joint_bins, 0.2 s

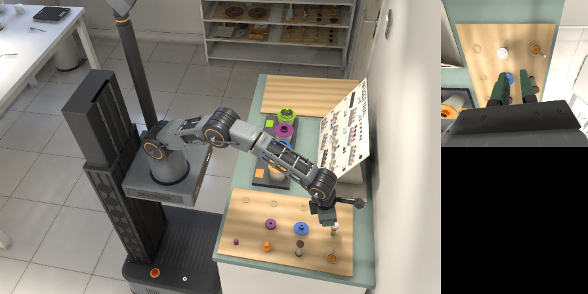R joints 16 50 62 6 57 -30, 662 -154 158, 19 4 -98, 19 -98 0, 22. Torso joints 480. Base. Camera 566 -885 1268, -21 65 -73, 97 23 -8

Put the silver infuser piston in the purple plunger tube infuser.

139 150 90 129 144 120 61 128 128 128 128
